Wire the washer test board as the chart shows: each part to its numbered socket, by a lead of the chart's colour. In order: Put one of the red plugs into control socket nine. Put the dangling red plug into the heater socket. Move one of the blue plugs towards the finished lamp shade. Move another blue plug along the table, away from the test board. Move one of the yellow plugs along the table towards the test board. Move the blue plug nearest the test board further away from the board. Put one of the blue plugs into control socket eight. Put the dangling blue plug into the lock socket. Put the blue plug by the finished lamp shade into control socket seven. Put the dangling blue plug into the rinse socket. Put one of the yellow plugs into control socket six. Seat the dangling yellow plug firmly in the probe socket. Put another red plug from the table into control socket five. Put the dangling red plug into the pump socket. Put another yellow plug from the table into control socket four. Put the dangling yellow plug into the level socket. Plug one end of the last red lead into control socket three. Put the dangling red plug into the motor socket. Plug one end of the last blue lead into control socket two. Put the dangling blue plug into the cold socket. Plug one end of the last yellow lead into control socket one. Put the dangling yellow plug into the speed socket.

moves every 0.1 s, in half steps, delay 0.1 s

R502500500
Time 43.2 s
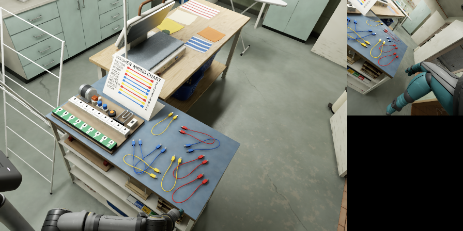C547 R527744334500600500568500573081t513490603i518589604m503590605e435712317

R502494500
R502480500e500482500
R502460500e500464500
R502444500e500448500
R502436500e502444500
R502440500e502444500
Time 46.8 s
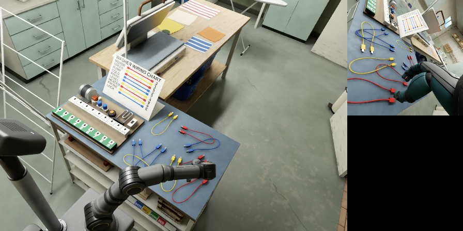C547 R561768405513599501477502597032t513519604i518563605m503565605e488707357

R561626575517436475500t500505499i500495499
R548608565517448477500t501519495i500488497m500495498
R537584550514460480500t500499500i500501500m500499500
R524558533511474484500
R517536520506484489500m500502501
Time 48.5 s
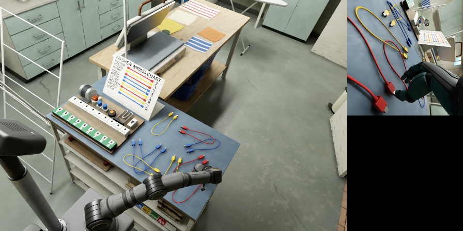C547 R574800422526594521437500578029t513519604i518560605m503561605e510734365

R499546504
R500532502
R500522500
R500512500
hold
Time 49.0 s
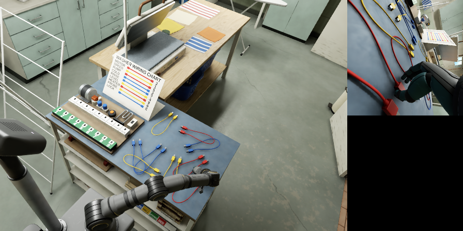C547 R574808423526594522437500578029t513519604i518560605m503561605e512738365

R500504500
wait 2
R500474500
R500446500
R500424500
R500424500
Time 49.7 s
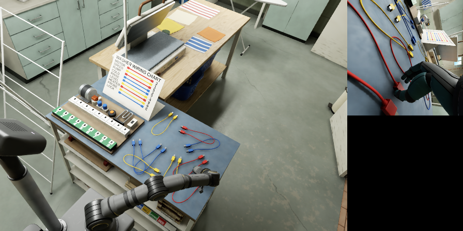C547 R574806423526594522437500578029t513519604i518560605m503561605e512736365

R500442500
R500462500
R500478500
hold
hold
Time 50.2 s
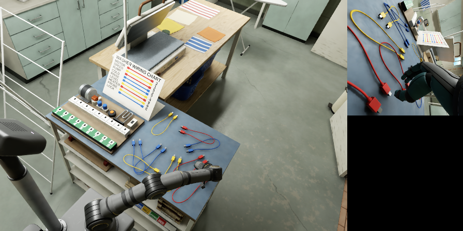C547 R574794423527594521437500578029t513519604i518560605m503561605e510732365

hold
hold
R500518500500502500500
R500538502
R500554502
R500560502500502500500
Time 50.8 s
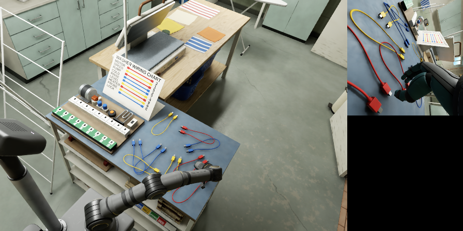C547 R574796423527594521438500578029t513519604i518560605m503561605e510733365

R500552500
R500544500
R500530500
R498522500
R500514500
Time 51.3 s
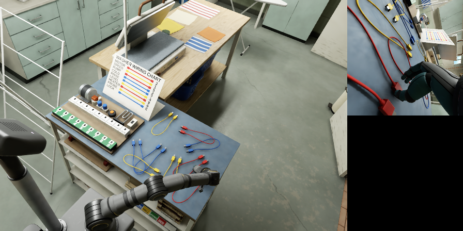C547 R574806423527594521438500579029t513519604i518560605m503561605e512736365

hold
R500502500
hold
hold
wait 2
Rt500505500i500496500m500495500
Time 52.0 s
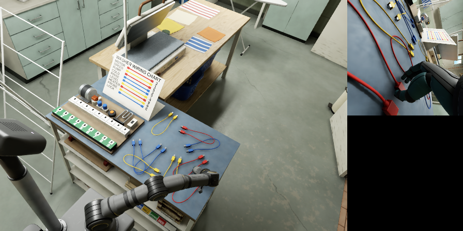C547 R574808423527594521438500579029t513519604i518560605m503561605e512737365

hold
Ri500495500m500495500
Rt500504500i500495500m500495500
Ri500495500m500495500
Rt500503500i500495500m500495500
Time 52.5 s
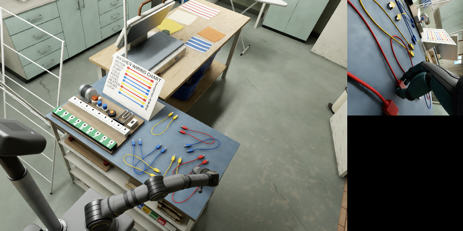C547 R574808423527594521438500579017t513524604i518554605m503554605e512737365

Rt500501500i500495500m500495500
Rt500502499i500498499m500499499
Rt501509497i500495498m500498498
Rt501516495i500492497m500496498
Rt501517495i499490497m500495498
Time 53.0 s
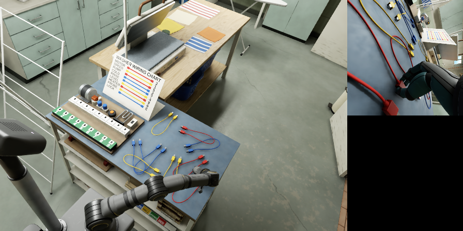C547 R574808423527594521438500579013t513525604i518551605m503551605e512737365

Ri499490496
Ri499489496m500494498
hold
hold
R500484500
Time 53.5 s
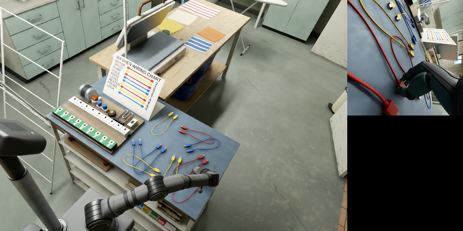C547 R574808423527594521438500579012t513526604i517551605m503551605e512737365

R500466500498502500500
R498440498496506499500
R497420495492510498500
R495392493485522495500
R492370490479534492500
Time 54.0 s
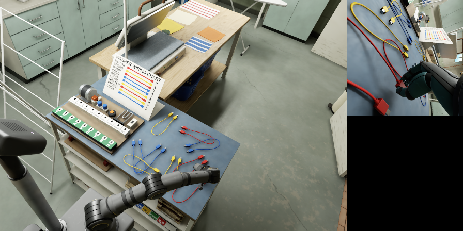C547 R573799422528594518441502581012t513526604i517551605m503551605e510733365

R487352491480546488500
R485342491483554484500
R484338497492560480500
R483336505499562475500
R481338515512562472500
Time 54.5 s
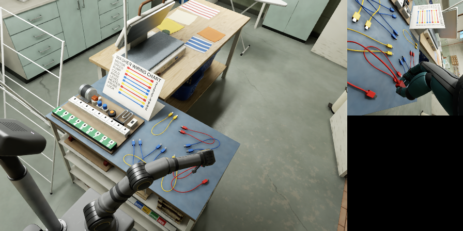C547 R571769420539592495472517595012t513526604i517551605m503551605e495715365

R479338522522560470500
R477344532533554468500
R476348538543550468500
R473356544551542467500
R472362548559534467500
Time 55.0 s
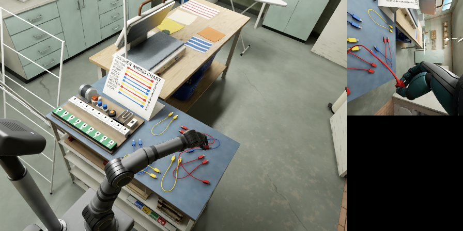C547 R568737426556583493513500599012t513526604i517551605m503551605e476703362

R468370549565526470500
R466378548569520473500
R463386544572512475500
R460396539569506479500
R466422528556502484500
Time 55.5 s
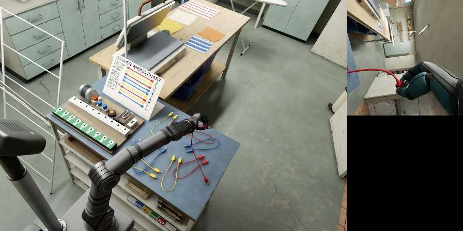C547 R561711436571568517525453585012t513526604i517551605m503551605e465699355

R476446518539500489500
R484468511526500493500
R488476508521498496500
R488480508519498498500
R488478508519496498500
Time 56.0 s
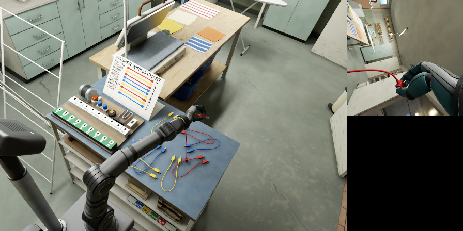C547 R557701440576556533521431569012t513526604i517551605m503551605e461698351

R488478508517496497500
R489478506517496495500
R482468507527494495500
R470454508542492494500e496498479
R464446509550490495500
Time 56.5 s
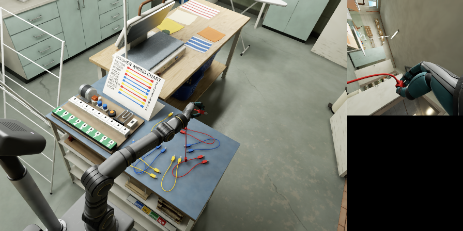C547 R554695441576549543517421559012t513526604i517550605m503551605e460697349

R464448507546490495500
R475462505535492497500
R485474503523494496500
R491486502515496499500
hold
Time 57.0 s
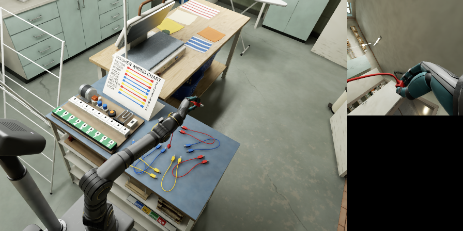C547 R548686443575533558512408537012t513526604i517550605m503551605e459697346

hold
hold
hold
hold
R502500502
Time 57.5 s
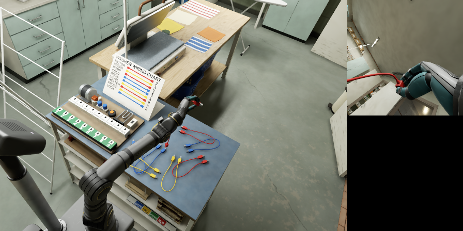C547 R547686443574532559511407535012t513526604i517550605m503551605e459697346

hold
hold
hold
hold
hold
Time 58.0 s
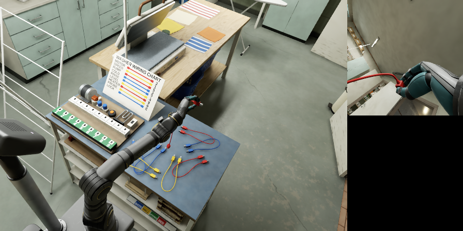C547 R547686443574532559511407535012t513526604i517550605m503551605e459697346

hold
hold
hold
hold
hold
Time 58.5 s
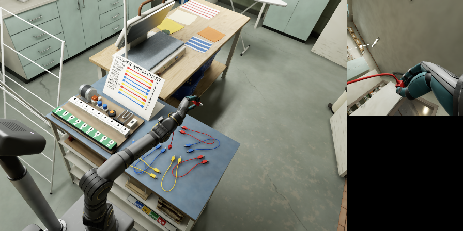C547 R547686443574532559511407535012t513526604i517550605m503551605e459697346

hold
hold
hold
hold
hold
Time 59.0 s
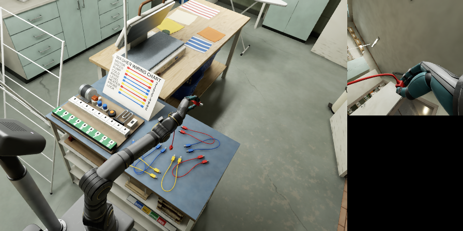C547 R547686443574532559511407535012t513526604i517550605m503551605e459697346

hold
hold
hold
hold
hold
